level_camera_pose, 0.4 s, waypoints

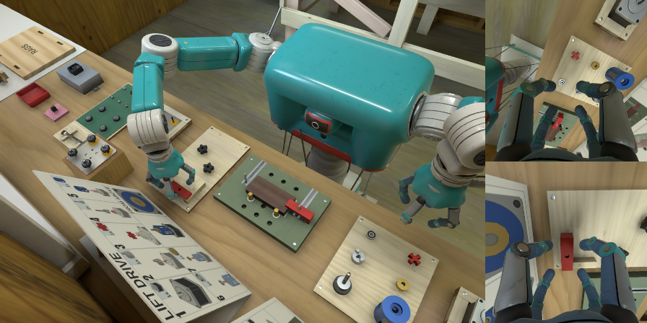R -225 674 451, 1 100 1, 99 -1 11, 56, tips 0 -35 123, 35 0 123, 0 35 123, -35 0 123. L 297 558 289, 0 100 0, 53 0 -85, 46, tips 0 29 123, 29 0 123, 0 -30 123, -29 0 123. Base. Camera 735, -6 79 60, 100 7 0
R444668363501600501599499511056t500500500i500500500m500500500r500500500 L574640322500600500553500415046t500500500i500500500m500500500r500500500 B500500500

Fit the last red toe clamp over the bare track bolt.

R444669363501600501599499510049t500503500i496500500m500495500r503500500
